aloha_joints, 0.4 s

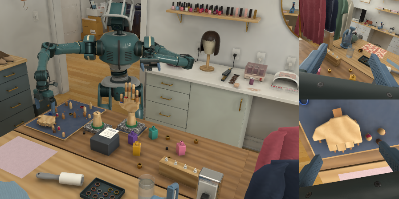R joints 104 48 -120 62 -72 77 -142, 563 -415 128, 1 0 -100, 48 88 0, 108. L joints 80 52 -70 127 8 -79 -105, 558 202 386, 100 7 -4, 7 -100 -1, 80. Torso joints 437. Base. Camera 2094 99 960, -89 6 -45, 5 100 3
[1.397, 0.915, -1.214, 2.222, 0.139, -1.376, -1.827, 0.73, 1.816, 0.830, -2.098, 1.082, -1.262, 1.339, -2.472, 0.98, 0.437, 0.000, 0.000, 0.000]

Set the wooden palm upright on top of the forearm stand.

[1.399, 0.914, -1.214, 2.221, 0.141, -1.377, -1.828, 0.73, 1.799, 0.835, -2.111, 1.034, -1.248, 1.327, -2.499, 0.98, 0.436, 0.000, 0.000, 0.000]
